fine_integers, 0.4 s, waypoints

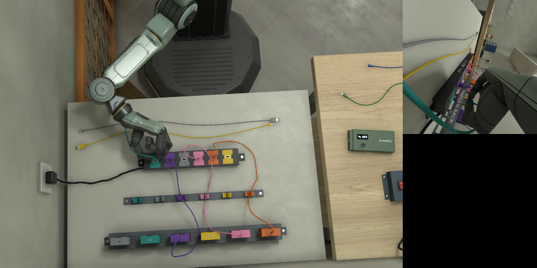R 621 -183 924, 91 7 -40, -6 100 4, 2, tips 22 40 129, 25 68 132, 8 54 76, -13 52 68. Base. Camera 818 -55 2269, -20 1 -98, 5 100 0
62067,-18280,92404,-321,19842,819,192,2235,4005,12920,2456,6796,13186,827,5417,7562,-1346,5202,6770,0,0,0

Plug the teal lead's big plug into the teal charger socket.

62338,-18363,91738,-296,19885,810,0,2255,4648,12671,2560,6135,12833,827,5417,7662,-1346,5102,6770,25,0,0
